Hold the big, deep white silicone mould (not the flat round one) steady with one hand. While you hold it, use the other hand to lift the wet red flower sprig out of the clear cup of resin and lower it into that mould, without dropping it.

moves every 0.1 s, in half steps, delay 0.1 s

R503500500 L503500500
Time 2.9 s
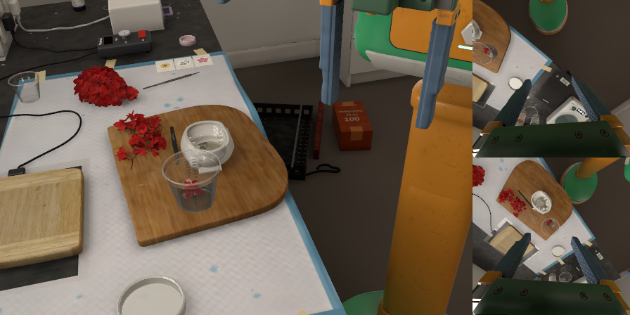C536 R486556416500600499583500445080e505508462 L533564354500600500584500446080e582515356

R503504500 L503504500
R503512500e499514498 L504514502e498514501
R503526500e500528500 L504526502e498528501
R503538500e500538500 L503538500e498540501
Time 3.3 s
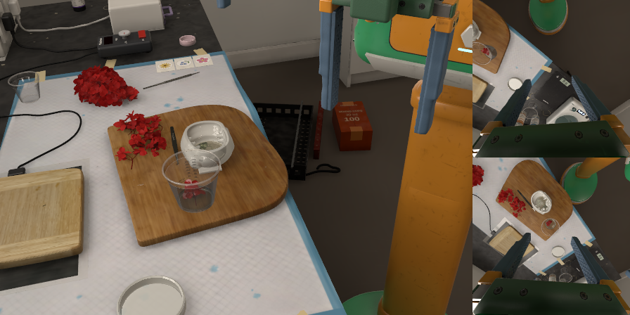C536 R486558416500600499583500445080e505509462 L533566354500600500584500446080e582516356

R503548500e498544501 L503548500e500544497
R503550500e497546503 L503552500e500546497
R504544502e498544501 L503546500e499544498
R504540502e500542500 L504540502e500542500
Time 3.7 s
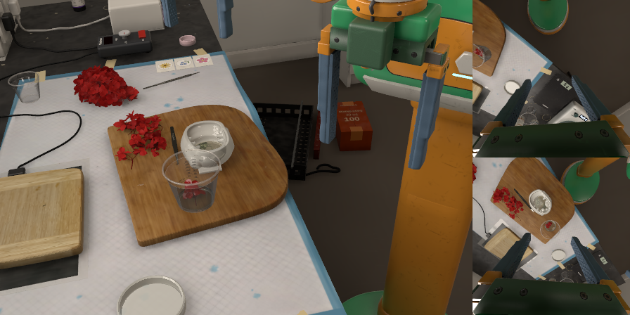C536 R486568415500600499583500445080e504518462 L533577354500600500584499446080e583525355

R504540502e499542498 L504538502e500542500
R503540500e499542498 L503540500e498542501
R503540500e499540498 L503540500e498542501
R503538500e499540498 L503540500e498542501
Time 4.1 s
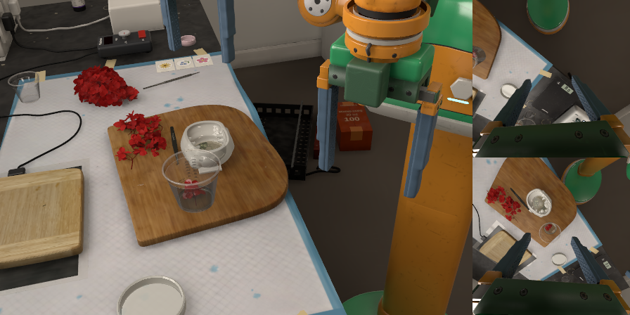C536 R486577416500600499583500445080e504527463 L533585354500600500584500446080e583534355

R503540500e499540498 L503540500e499542498
R503538500e499540498 L503538500e498540501
R503538500e500540500 L504538502e498540501
R503538500e500540500 L504540502e498542501
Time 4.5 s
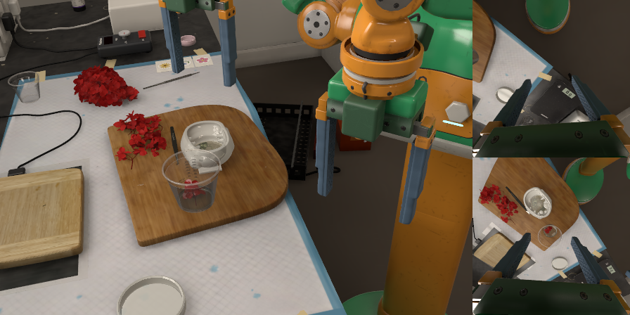C536 R486586415500600499583500445080e504536463 L533594354500600500584500446080e583542355

R503536503e502540499 L503536500e497542503
R501524502e502534496 L503524500e497536505
R503510500
L503502500
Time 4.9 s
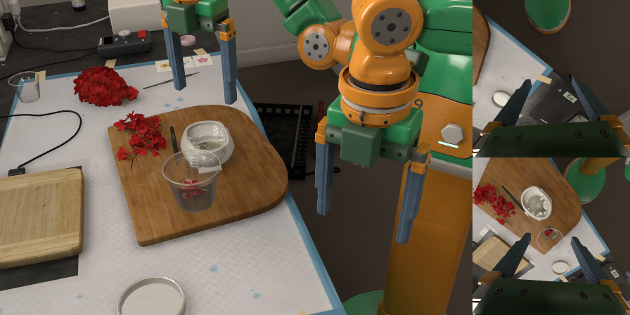C536 R486592416500600499583500445080e505544462 L533600354500600500584500446080e582551356

L503502500
hold
hold
R502510506500514500460e495510507 L498504517508488504460
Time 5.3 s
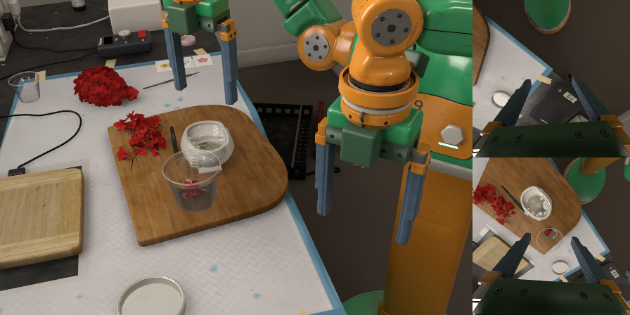C536 R486592416500600499583500445080e505545462 L533600354500600500584500446080e582551356

R502520512500530500460e490518513 L495508535517474505460
R501524514500536500460e493516516 L493508542521468506460
R501522514501538502476 L491508543521468506473
R501522514501538502500 L493508542521468506500
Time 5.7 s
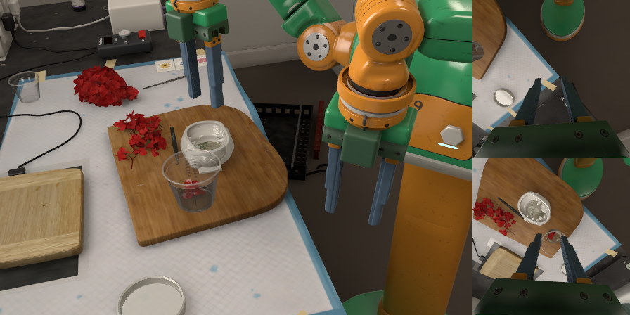C536 R486596418500600499570499429027e504547465 L531602361496599511592508462028e583552355

R503522516500536500500 L491508540521468506500
R501524514500536500500 L490508542522470508500
R500524513500536500500 L490508542522470508500
R502526512503534500500e498510510 L491508540521468506500
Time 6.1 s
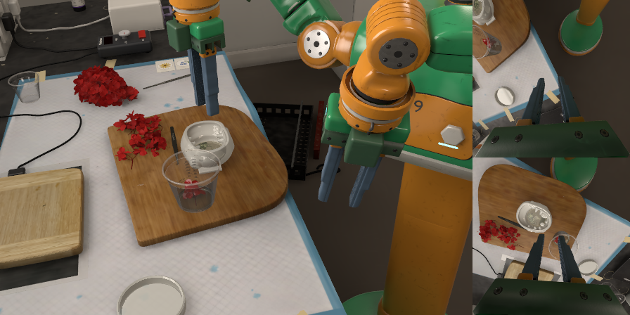C536 R486601421500600499548500412027e505548468 L528604370487596524598517486026e586552352

R503530510503528500500e490518510 L491506540519468508500
R503540507500516500500e487522513 L490506539519470508500
R502550506 L492506535518474506500
R503550503 L496504521513484503500
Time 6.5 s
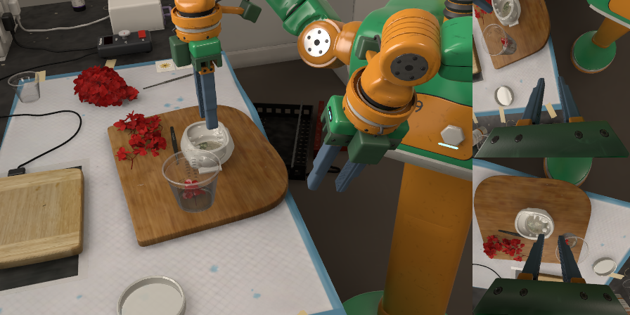C536 R486609423500600500532500405027e504552470 L526605378475591532597522512026e590552350

R503540500
R503522500 L503500500501500502500
R503506500
hold
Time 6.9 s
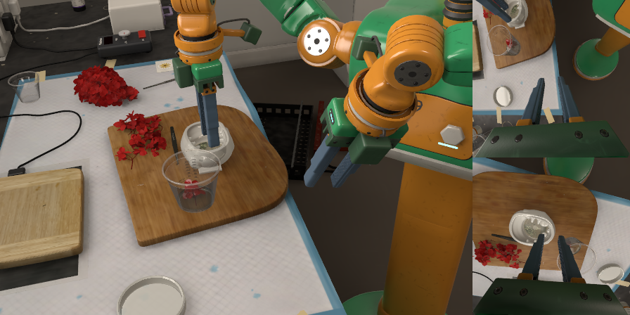C536 R486617423500600500533500405027e502555471 L525606380473590535596522517026e591552349

hold
hold
L502500499
hold
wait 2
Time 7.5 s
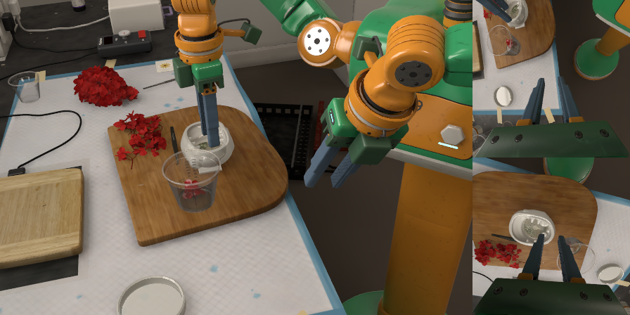C536 R486616423500600500533500405027e502555471 L525606379473590535596522517026e591552349

R504516499500498500500
R504534499500494500500
R503538500
R503532500
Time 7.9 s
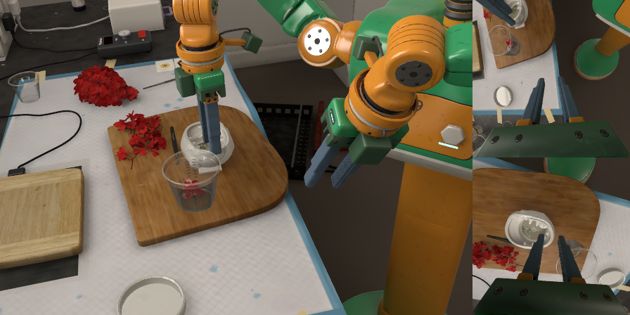C536 R486621423500600500535500406027e501556471 L525606379473590535596522517026e591552349

R503518500
hold
hold
R503500500500500500497
hold
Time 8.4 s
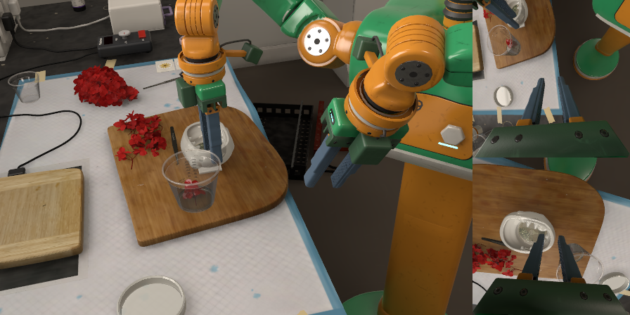C536 R486625423500600500535500406027e500557471 L525606379473590535596522517026e591552349

hold
R503498500498500501497
hold
R501498502501500502497
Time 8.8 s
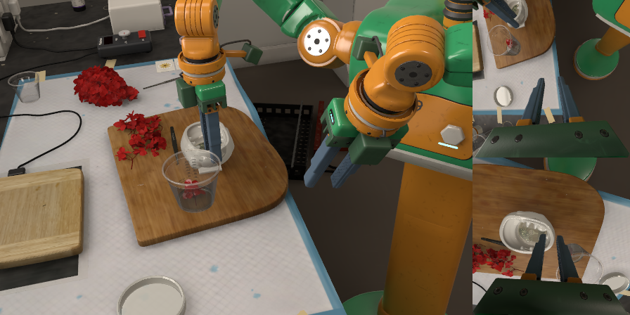C536 R486625423500600500535500406021e500557471 L525606379473590535596522517026e591552349

R501500502
R503500500500500500497
hold
R503500500500500500497
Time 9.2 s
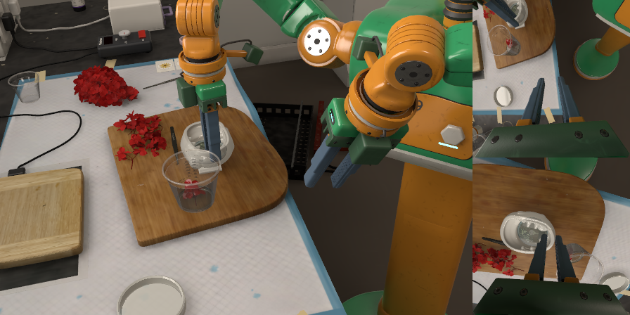C536 R486625423500600500535500406015e500557471 L525606379473590535596522517026e591552349

hold
hold
hold
hold
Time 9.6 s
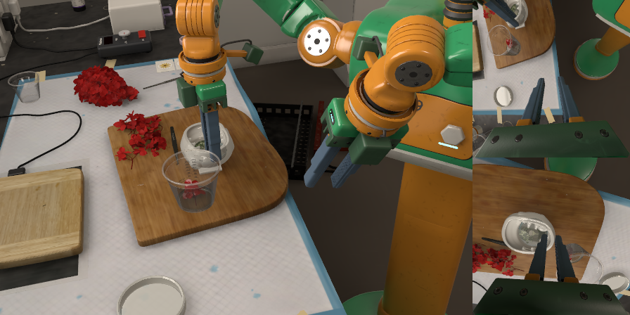C536 R486625423500600500535500406015e500557471 L525606379473590535596522517026e591552349

R503484500 L498502517508486504500
R504470499500502500500 L492506532517474505500
R509472498500512500497 L492506538519470505500e513492503
R512482498500526500500 L490506539521468506500e514488504
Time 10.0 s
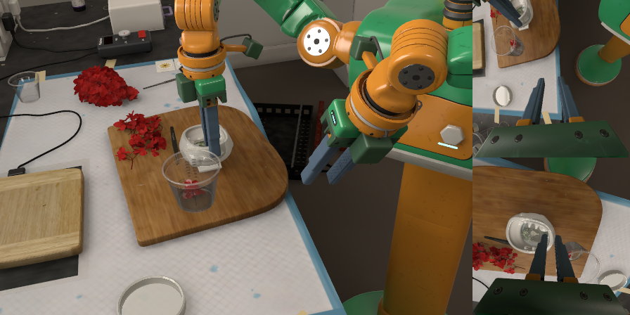C536 R486621423500600500535500406014e500556471 L524606383468587537593523527026e593552348

R513490497500534500500 L489506537520468509500
R516496495500538500500 L490506536520470509500
R518500493501538502500 L490506536521470506500
R516500495500538500500 L490506536521468506500
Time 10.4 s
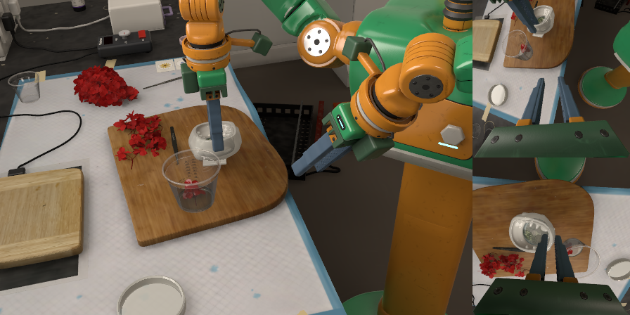C536 R489619422500600500512500401013e503553470 L521608391454579540583522551026e595549350

R516498495498538501500 L489506537521468506500
R517500496500538500500e502498499 L489506537521470506500
R517502496500538500500e497500497 L490506536521470506500
R513504494500534500500 L491506533521468506500
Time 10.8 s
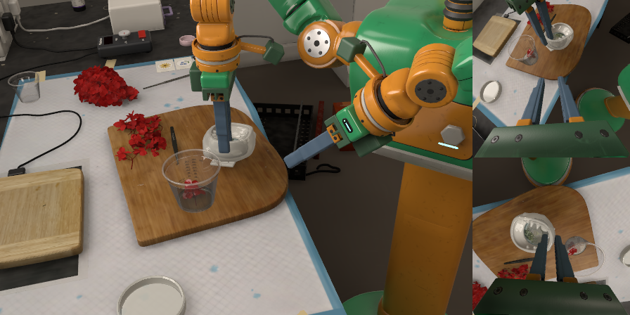C536 R492619420500600500483500401013e504550469 L518609399442571539568516572026e594544356

R510512497500526500500 L491506533522468508500
R509520498500516500500 L491506533520470509500
R507522499 L491504533519470508500
R504518499 L491504530518474506500e475494559
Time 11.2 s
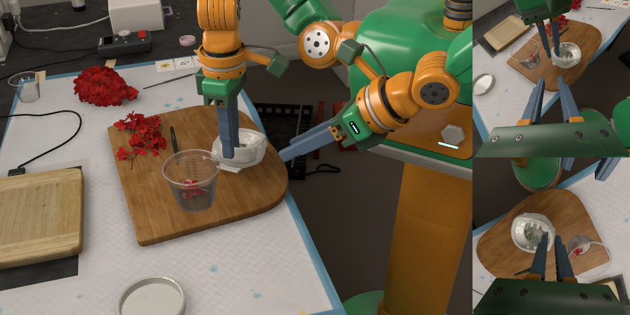C536 R494622420500600500464500407013e504549467 L516611406429562534548506587026e590537371

R503510500498500501497 L495504517511484504500e484502528
Le494502505
L503498500
hold
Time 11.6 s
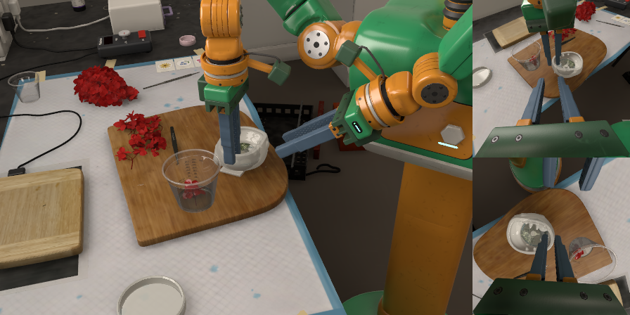C536 R494624419499600500463500407013e504549467 L514612410424557530536500593026e587536379

hold
L501500502
hold
hold
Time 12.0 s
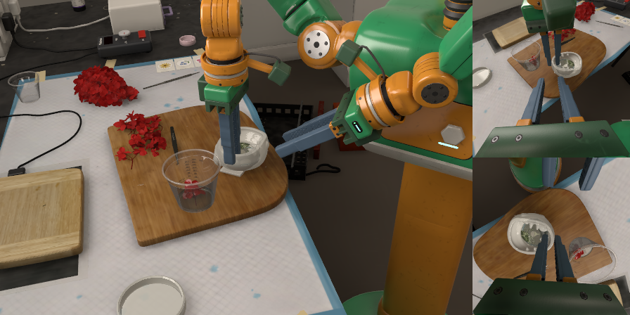C536 R494624419499600500463500407012e504549467 L514612410424557530536500593026e587536379

hold
hold
hold
L504500499
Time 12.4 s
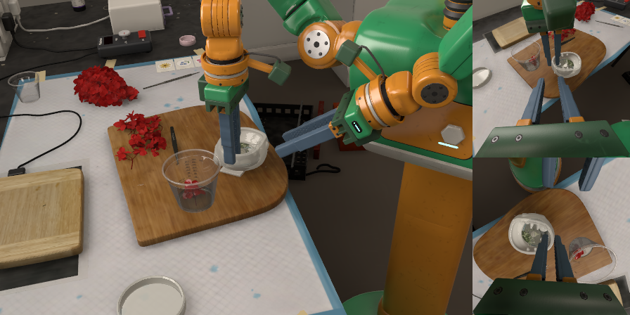C536 R494624419499600500463499407012e504549467 L514612410424557530536500593026e587536379

hold
hold
hold
R503502500502500499513
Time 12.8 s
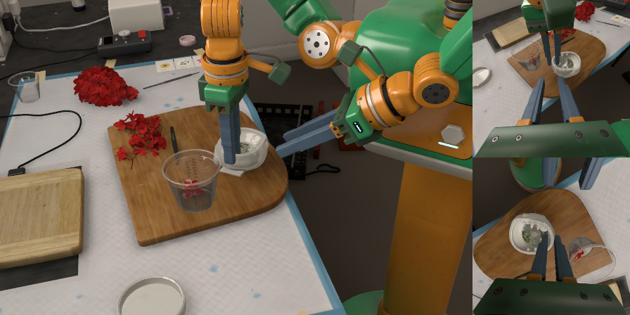C536 R494624419499600500463499407012e504549467 L515612410424557530536500593026e587536379

hold
hold
hold
hold
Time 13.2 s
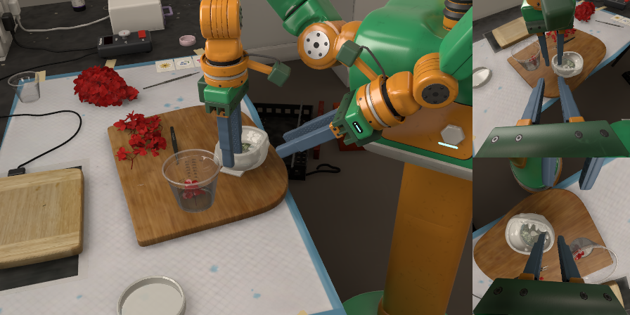C536 R494625419500600500463500407025e503549467 L515612410424557530536500593026e587536379

hold
R500488500
R500468500
R499452496e502506509
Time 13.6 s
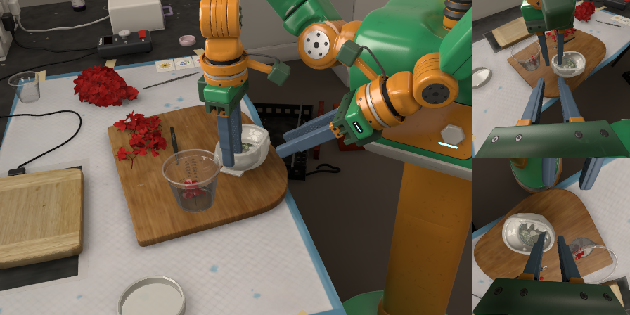C536 R494624419500600500463500407025e504549467 L515612410424557530536500593026e587536379

R494442489e494506499
R490450485500492500500e492498491
R490468485500482500500
R492484486500472500500 L503500500
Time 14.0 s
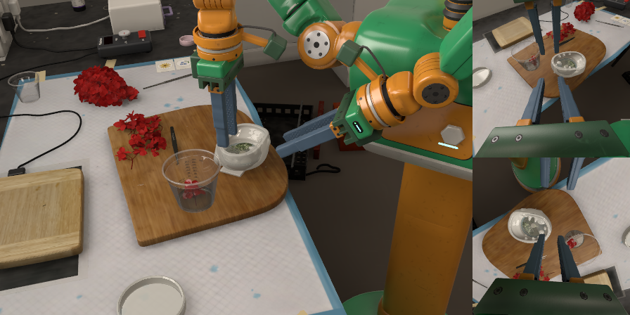C536 R492613417500600500465500406025e504549467 L515612410424557530536500593026e587536379

R494494489500466500500
R495498491500462500500
R494498489498460501500
R492500491500462500500
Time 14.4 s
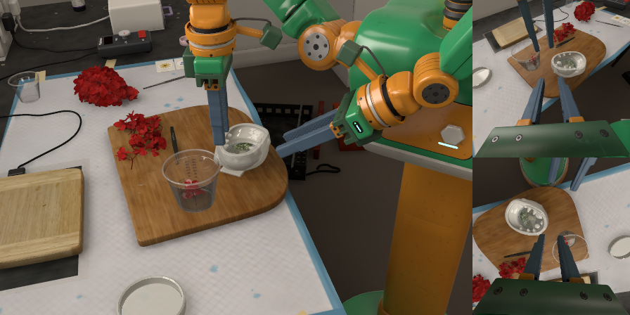C536 R490611415500600500489500401025e501550465 L515612410424557530536500593026e587536379

R492500491500462500500
R494500489500462500500
R495500491498460501500
R495500491498460501500
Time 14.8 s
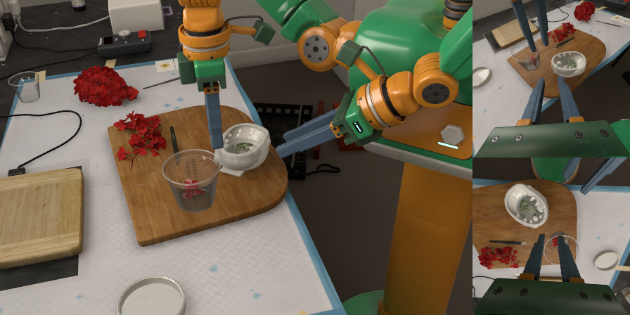C536 R488611413500600501518501402025e498551462 L515612410424557530536500593026e587536379

R495498491500462500500
R497500493500472500500 Le498504491
R499500496500486500500 Le496508473
Le494514461
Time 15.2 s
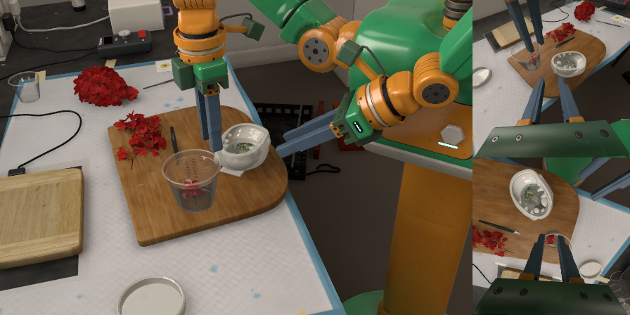C536 R487611411500600500543500410025e495553461 L515612410424557530536500593026e587536378

Le494516458
Le494520458
Le493522457
Le492526458
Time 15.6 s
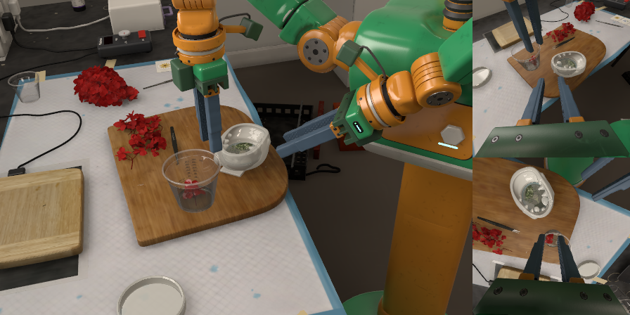C536 R487611411500600500545500411025e495553461 L515612410424557530536500593026e586540370

Le492530458
Le490534456
Le489542455
Le489548455
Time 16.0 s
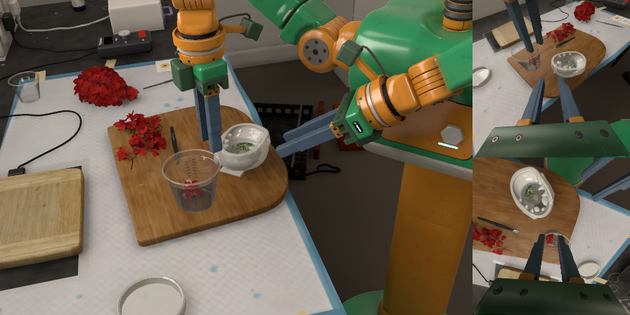C536 R487611411500600500545500410025e495553461 L515612410424557530536500593026e584546360

Le488556456
Le487562459
Le487568464
L503498503e485578469
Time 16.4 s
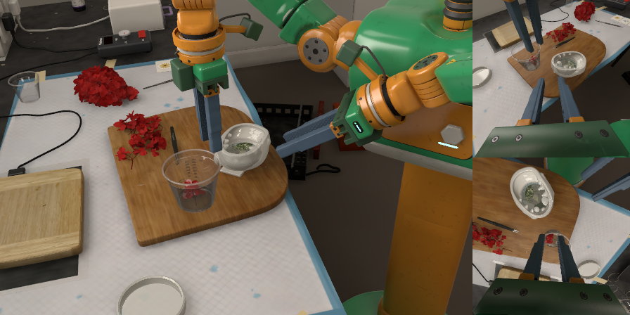C536 R487611411500600500544500410025e495553461 L515612410424557530536500593026e582557351

R500500500500492500500 L497500505e480568485
R496500495500478500500 L480504511e477538500
R494500492500466500500 L465504518e469516520
R495500491500462500500 L461506521
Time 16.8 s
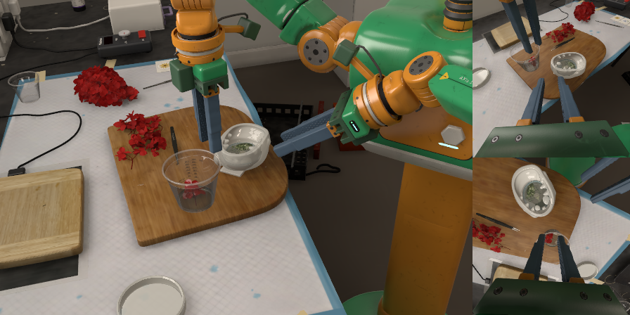C536 R486611410500600500551500414025e495553460 L513612411424557530537500593026e578570347

R495500491500460500500 L459506523
R495500491498460501500 L456506522
R494500489498462501500 L456504522
R494498489500462500500e500494490 L456504522
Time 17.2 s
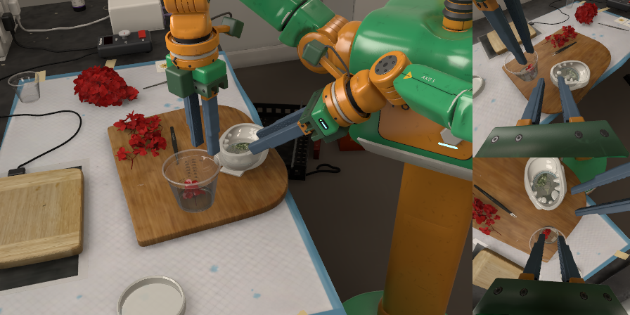C536 R485611408500600500574500433025e493554458 L503614415424558530536500593026e571571353

R495498491500462500500 L459506520
R495500491499462498500 L465504518
R495500491499462498500 L474502513
R494500489498462501500
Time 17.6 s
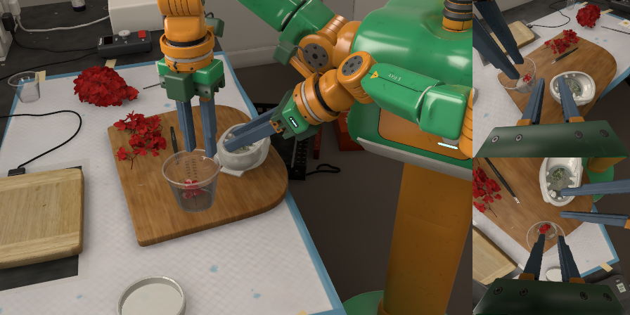C536 R483611406500600500590500456025e492554456 L494615419424558530536500593026e566573359

R494500489498462501500
R495498491500460500500
R494500492500462500500
R494500492498462501500 L501500502
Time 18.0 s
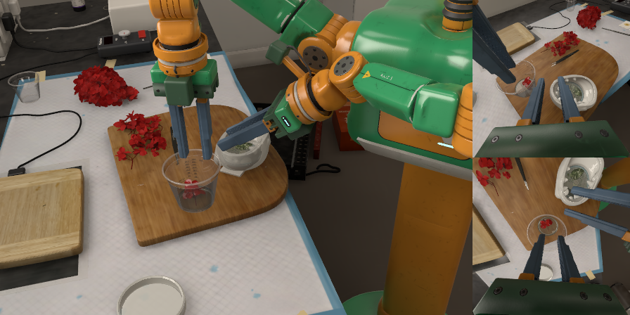C536 R481611404500600500599500484025e491554453 L492615420424557530537500593026e565573360

R495504491498464501500
R497506493500472500500
R499508496500482500500
hold
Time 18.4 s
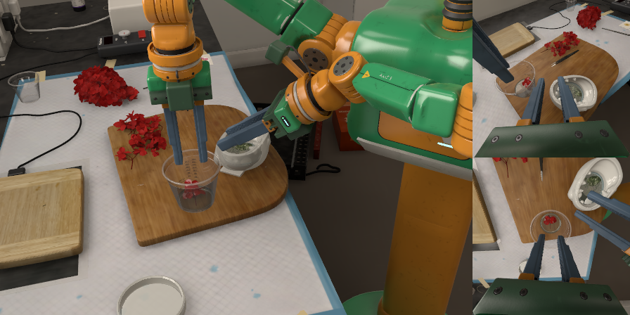C536 R480612402500600500600500510025e490555452 L492615420424557530537500593026e565573361

hold
hold
R503512497500498500497 L503510503500498500500
R503524497500494500500 L501522504500496500500
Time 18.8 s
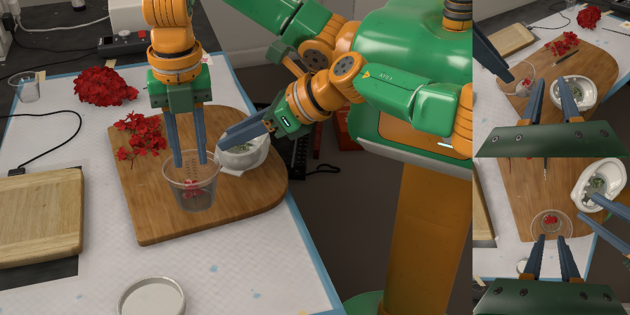C536 R479612402500600500599500513025e490555452 L492615420423557530537500593026e565573360

R503530497500496500497 L500526503500496500500
R502532499 L503526503
R503530500500500500497 L504524502
R503524500 L503520500
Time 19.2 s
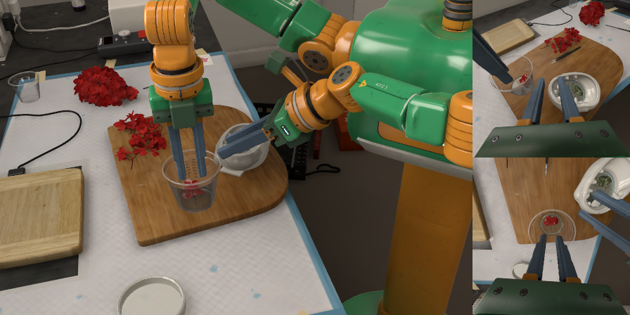C536 R479619401500600500599500516019e488557451 L492620421423557528534500594026e564576362

R503514500498500501497 L503512500
hold
R503498500500500500497
R503498500 L503500500
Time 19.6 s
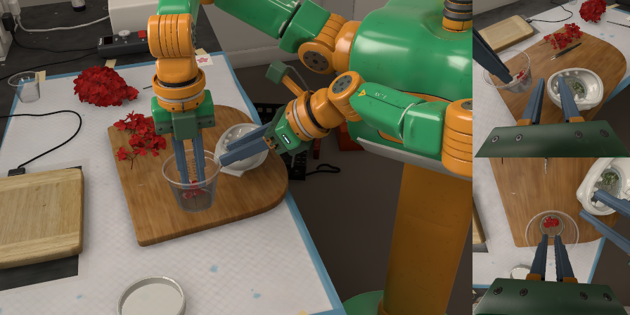C536 R480622401500600500599500516013e488559451 L492623421423557528534500594026e563578362

hold
hold
L503500500500500500497
L503500500500500500496
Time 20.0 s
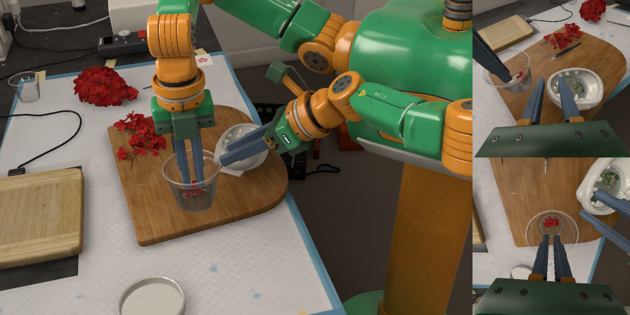C536 R480622401500600500599500516009e488558451 L492623421423557528534500594026e563578362

hold
L503498500500500500497
hold
L503500500500500500497
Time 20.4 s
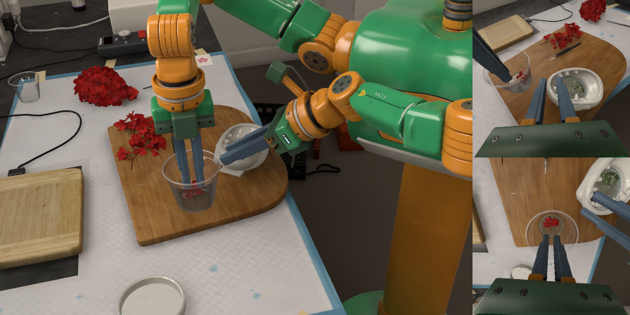C536 R480622401500600500599500516009e488558451 L492623421423557528534500594019e563578362

hold
L503500500500500500497
hold
L501500502498500501497
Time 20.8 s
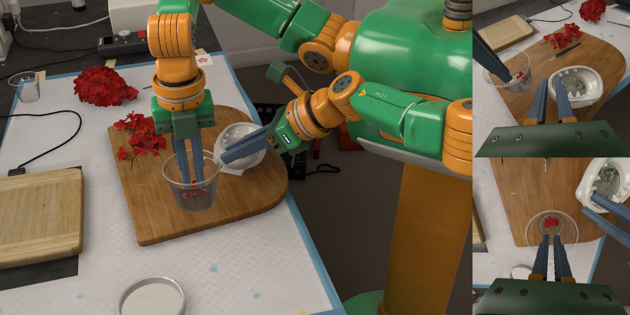C536 R480622401500600500599500516009e488558451 L492623421423557528535500594014e563578362

hold
L503500500500500500500
L503500500500500500496
L502500499500500500509
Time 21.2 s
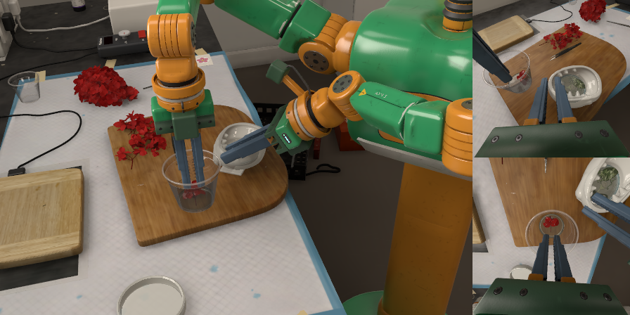C536 R480622401500600500599500516009e488558451 L492623421423557528535500594013e563578362

hold
hold
L501500502
hold
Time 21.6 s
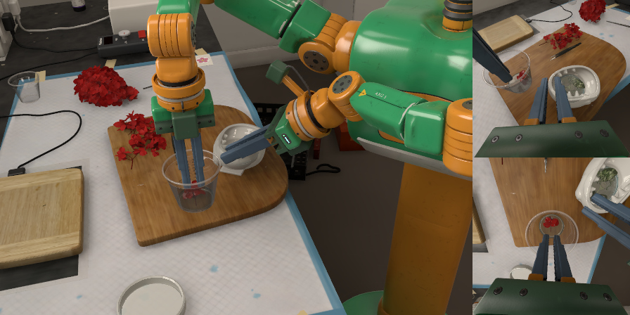C536 R480622401500600500599500516009e488558451 L492623421423557529535500594013e563578361

hold
hold
R501516502
R501532502
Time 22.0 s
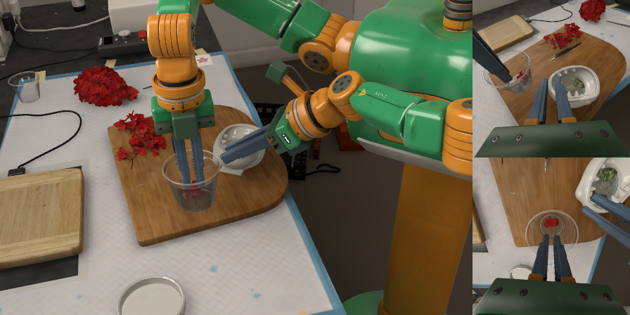C536 R480622401500600500599500516009e488558451 L492623421423557528535500594013e563578362

R501536502
R500532500
R503526500
R503520500
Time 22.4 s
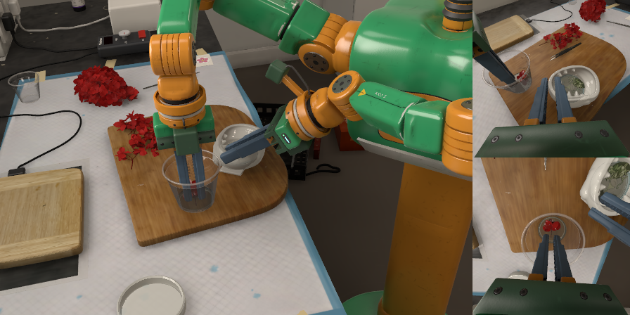C536 R479629401500600500599500516009e486561451 L492623421423557528535500594013e563578362

R503514500
R501510502
hold
hold
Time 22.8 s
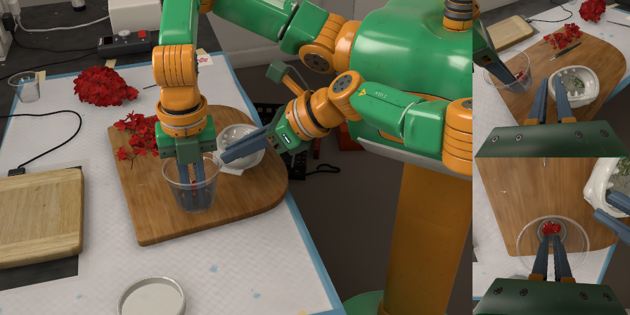C536 R479632401500600500599500516009e486562450 L492623421423557528535500594013e563578362

hold
R501504502500500500497
R501502502
hold
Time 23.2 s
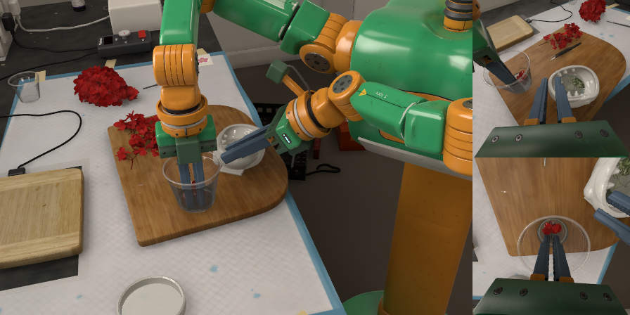C536 R479632401500600500599501516003e486562451 L492623421423557528535500594013e563578362

R503502500502500499497
hold
hold
R503492500
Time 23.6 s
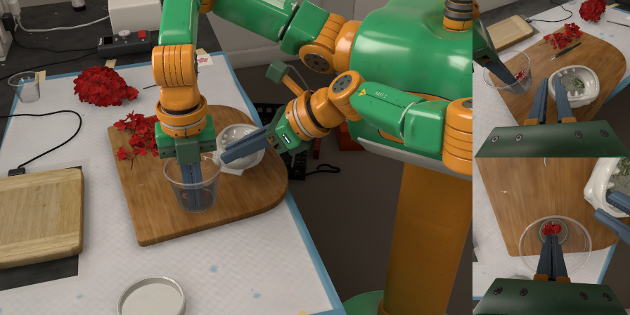C536 R479632401500600500599500516000e486562450 L492623421423557528535500594013e563578362

R501478502
R501460502
R504448502
R504440502
